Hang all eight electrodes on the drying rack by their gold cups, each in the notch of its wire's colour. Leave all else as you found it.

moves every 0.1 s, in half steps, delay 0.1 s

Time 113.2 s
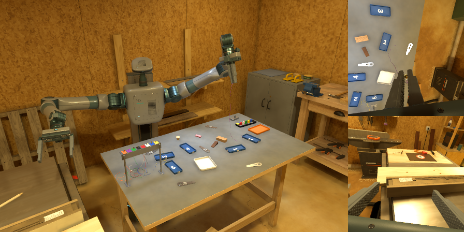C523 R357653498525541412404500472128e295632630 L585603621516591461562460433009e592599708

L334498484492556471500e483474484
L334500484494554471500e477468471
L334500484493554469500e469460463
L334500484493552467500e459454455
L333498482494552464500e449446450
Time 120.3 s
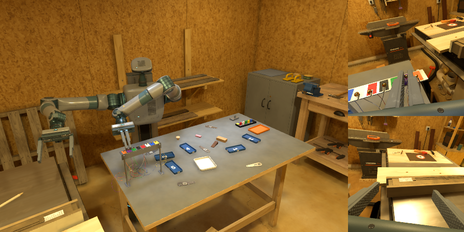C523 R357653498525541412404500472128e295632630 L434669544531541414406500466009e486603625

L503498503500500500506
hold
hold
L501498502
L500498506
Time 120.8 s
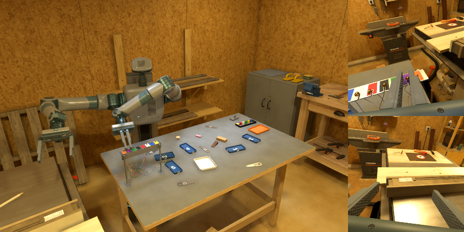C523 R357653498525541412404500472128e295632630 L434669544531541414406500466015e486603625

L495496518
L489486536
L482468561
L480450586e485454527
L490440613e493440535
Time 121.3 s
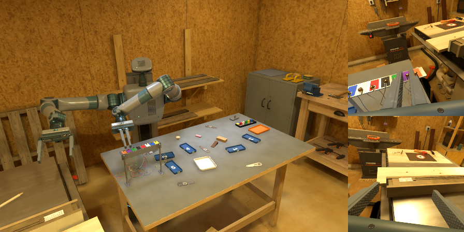C523 R357653498525541412404500472128e295632630 L432666551531541414406500466015e484599628

L509440630500498500540e509434539
L538454639500498500540e529438538
L560468633500498500540
L568480620500498500540
L561486599500498500540
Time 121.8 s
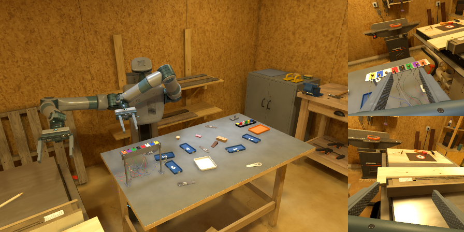C523 R357653498525541412404500472128e295632630 L437656579531540414406500466078e491585636

L545492573502498499536e518472520
L527494546e504472522
Le496482516
L507498511
hold
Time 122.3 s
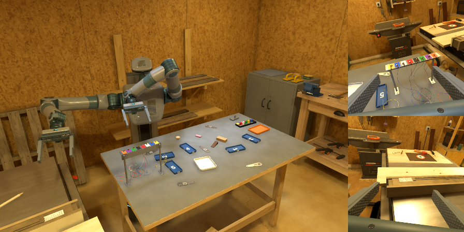C523 R357653498525541412404500472128e295632630 L444655591531540414406500466128e493580641

hold
hold
hold
hold
hold
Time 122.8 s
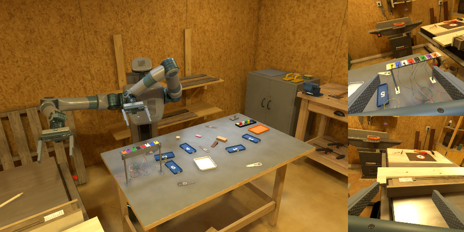C523 R357653498525541412404500472128e295632630 L444655591532541414406500466128e493579641

hold
hold
hold
hold
hold
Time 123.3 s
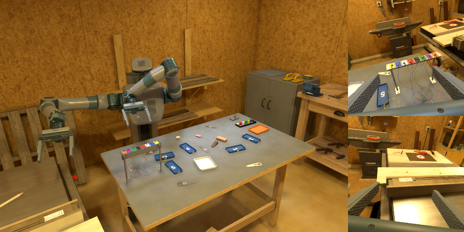C523 R357653498525541412404500472128e295632630 L444655591532541414406500466128e493579641

done
